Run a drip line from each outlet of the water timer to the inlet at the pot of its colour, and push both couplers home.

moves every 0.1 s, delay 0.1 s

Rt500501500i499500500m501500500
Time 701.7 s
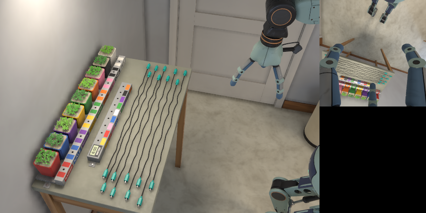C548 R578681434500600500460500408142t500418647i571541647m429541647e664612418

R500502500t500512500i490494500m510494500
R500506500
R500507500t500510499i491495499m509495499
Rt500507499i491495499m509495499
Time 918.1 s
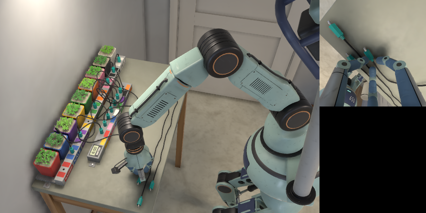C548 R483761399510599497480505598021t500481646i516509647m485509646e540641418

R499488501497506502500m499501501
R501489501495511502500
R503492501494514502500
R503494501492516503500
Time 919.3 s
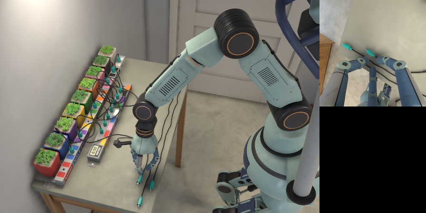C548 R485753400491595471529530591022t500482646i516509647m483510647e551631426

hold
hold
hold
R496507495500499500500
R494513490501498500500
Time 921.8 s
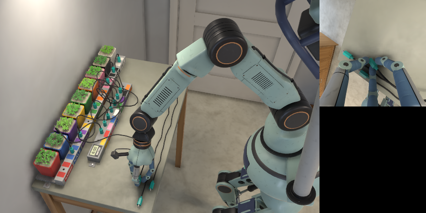C548 R481762393490594466527535590015t500482647i512507647m488507647e544637424

R501493503t500510496i490495494m510494494
R503487507t500510496i489495495m511494494
R503484509i488495494m512494493
R503485508t500509496i487494493m513493492
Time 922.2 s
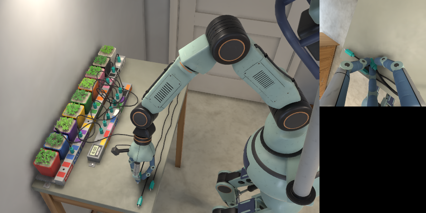C548 R482757395490593465527536589010t500486646i511506646m489506646e547634426

R502490505t500510495i486493492m514492491
Ri485492491m515492491
Rt500511495i484492491m516492491
Rt500512494i483492490m517492490
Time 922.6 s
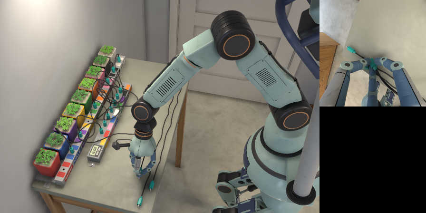C548 R483755397490593465527536589010t500486646i511506646m489506646e548633426

R499499500t500513493i482491489m518491489
R496490500502497500500t500513493i481491488m519490488
R491479500504493499500t500514492i480490487m520490487
R484468500507487499500i479490486m521489486
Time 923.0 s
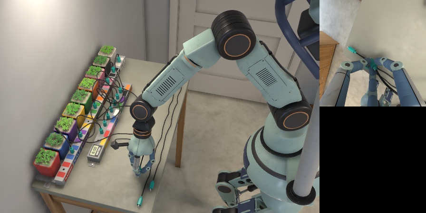C548 R481750397492594467522533592009t500487646i511506646m490506646e549632426

R479462500510481499500t500515492i478489486m522489485
R474461500512478499500t500516492i477489485m523488485
R470464501513477500500t500516491i477488484m524488483
R468469501513477501500t500517490i476488483m525487482
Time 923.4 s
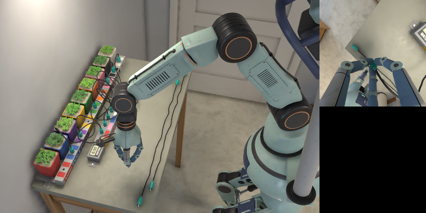C548 R472736397500598480497520598009t500487646i511506646m490506646e548633424

R467474500513477503500t500518490i475488482
R466478500513477504500t500518489i474487481m526487480
R465482501512477505500t500519489i473487480m527486479
R463487501511477506500t500520488i472486479m528486478
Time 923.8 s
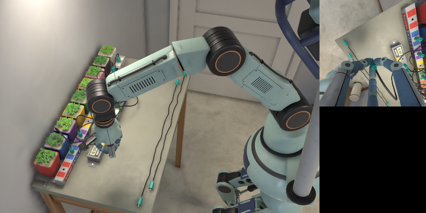C548 R456724398498600502459498591008t500488645i511506645m490506646e539642417

R462491501511477507500
R461494501510477508500t500521487i471485477m530485477
R461498501509477509500i470485476m530484476
R460503501509477510500t500522486i469485475m531484475
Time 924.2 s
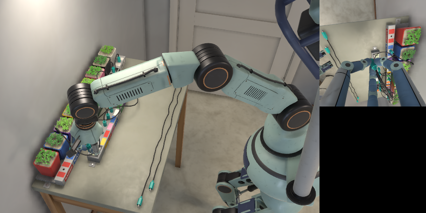C548 R439721399485598514432479570008t500488645i510506645m490506646e532652412

R459508502508477511500t500523486i468484474m532484474
R459517502507477512500t500523485i467484473m533483472
R462525502506477512500t500524485i467483472
R469532502504480511500t500524484i466483470m534482470
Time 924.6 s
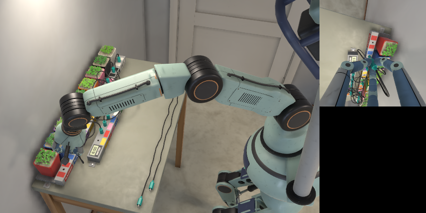C548 R421728400464592516417461541008t500488645i510506645m490506645e527660411

R479536502503484509500
R489531501501490506500t500525483i465482468m535481468
R496522500t500526483i464482468m536481467
R499511500t500526482i463482467m537481466
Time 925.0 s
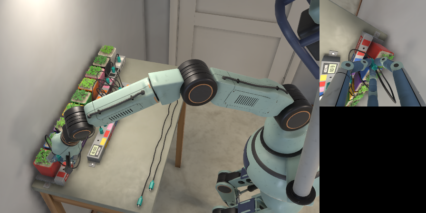C548 R415739401455588512416453526007t500489645i510506645m490506645e526663412

R500505500t500524484i465483470m535482469
Rt500521486i468485474m532484473
Rt500521487
hold
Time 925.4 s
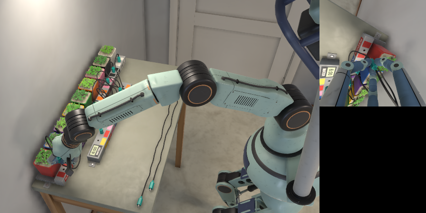C548 R414741401454588512416453527008t500489645i510506645m490506645e525663412

hold
R502506498501498496500
R504512495501495493500
R502517495
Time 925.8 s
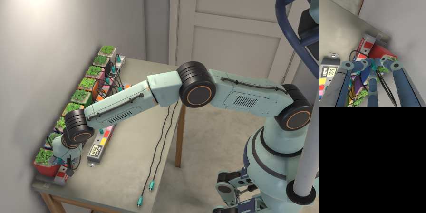C548 R416744400459590511413457523008t500489645i510506645m490506645e524666412

R501517498500498498500
R500516501
R499512503t500523485i470482475m530482474
R499508504
